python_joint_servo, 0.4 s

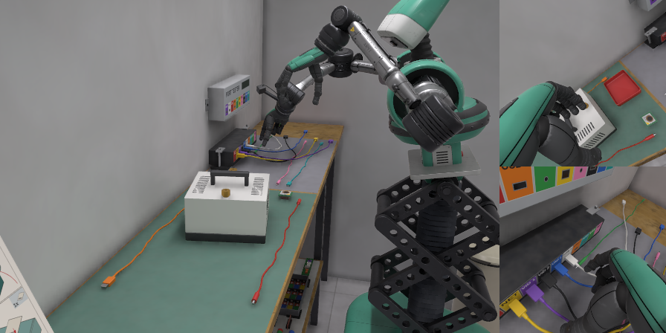R joints 108 27 -105 102 -121 95 -27, 568 -94 78, 32 17 -93, 34 -94 -6, 58, tips 16 -3 125, 15 98 125, 6 44 74, -10 41 66, -21 39 59. L joints -30 84 85 131 94 -96 36, 373 332 308, 0 0 -100, -100 0 0, 61, tips 15 -9 125, 21 -85 126, 4 -85 125, -12 -86 122, -27 -87 110. Torso joints 193. Base. Camera 169 1622 538, 24 -92 -30, -97 -26 1
right.servo_j([1.884, 0.479, -1.840, 1.775, -2.106, 1.663, -0.464])
right.gripper.move(0.058)
right.move_thumb(0.016, -0.003, 0.125)
right.move_index(0.015, 0.098, 0.125)
right.move_middle(0.006, 0.044, 0.074)
right.move_ring(-0.010, 0.041, 0.066)
right.move_little(-0.021, 0.039, 0.059)
left.servo_j([-0.531, 1.471, 1.487, 2.295, 1.637, -1.674, 0.628])
left.gripper.move(0.061)
left.move_thumb(0.015, -0.009, 0.125)
left.move_index(0.021, -0.085, 0.126)
left.move_middle(0.004, -0.085, 0.125)
left.move_ring(-0.012, -0.086, 0.122)
left.move_little(-0.027, -0.087, 0.110)
torso.move(0.193)
base.move(0.000, 0.000, 0.000)

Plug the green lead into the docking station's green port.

right.servo_j([1.915, 0.737, -1.846, 1.914, -2.132, 1.472, -0.837])
right.gripper.move(0.059)
right.move_thumb(0.015, -0.003, 0.124)
right.move_ring(-0.010, 0.041, 0.065)
right.move_little(-0.022, 0.039, 0.060)
left.servo_j([-0.528, 1.472, 1.492, 2.294, 1.640, -1.679, 0.628])
left.move_index(0.021, -0.084, 0.126)
left.move_middle(0.004, -0.084, 0.125)
torso.move(0.192)
